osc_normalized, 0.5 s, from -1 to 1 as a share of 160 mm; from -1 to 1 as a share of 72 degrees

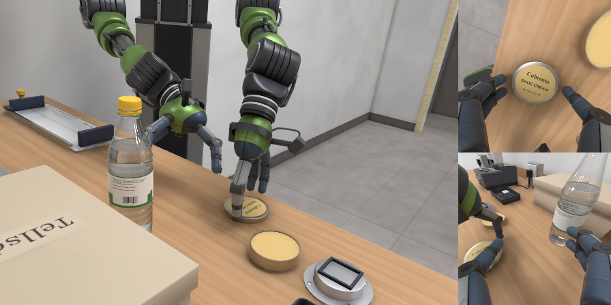R 663 49 89, 91 2 -42, 8 -99 13, 101, tips 0 -60 146, 12 58 147, -12 58 147. L 675 166 29, -1 2 -100, 89 -46 -2, 89, tips 0 54 146, 12 -52 146, -12 -52 146. Camera 1259 49 359, -92 12 -38, 9 99 8

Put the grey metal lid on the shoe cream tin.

[0.002, 0.000, 0.004, 0.000, 0.000, 0.000, -0.61, 0.000, 0.000, 0.000, 0.000, 0.000, 0.000, 0.000, 0.000, 0.000, -0.004, -0.001, -0.045, 0.000, 0.000, 0.000, -0.41, 0.000, 0.000, 0.000, 0.000, 0.000, 0.000, 0.000, 0.000, 0.000]
